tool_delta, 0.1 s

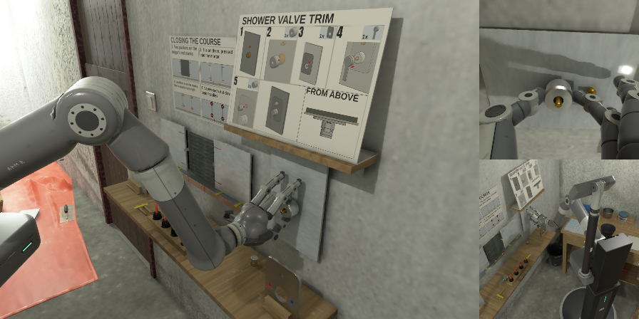R 133 478 814, 76 0 65, 1 -100 -1, 40, tips 0 -34 175, 30 95 176, 0 30 178, -30 94 176. Base. Camera 749, 0 37 93, 100 0 0

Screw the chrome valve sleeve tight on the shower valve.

R498500500499500553485t500521493i500501499m500468488r500500500 B500500500
